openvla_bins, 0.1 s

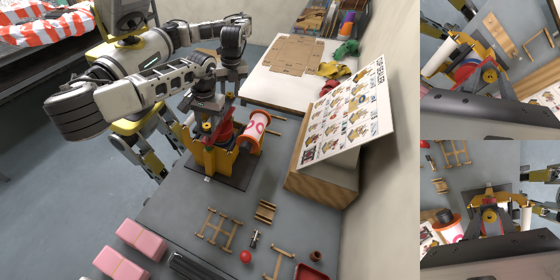R -12 -47 658, 5 67 75, -92 -27 29, 39. L 75 -176 769, 4 67 74, 99 -15 7, 39. Base. Camera 749, -5 -67 -74

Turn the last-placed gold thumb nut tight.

128 129 128 126 100 97 91 128 128 128 126 101 98 91 128 128 128
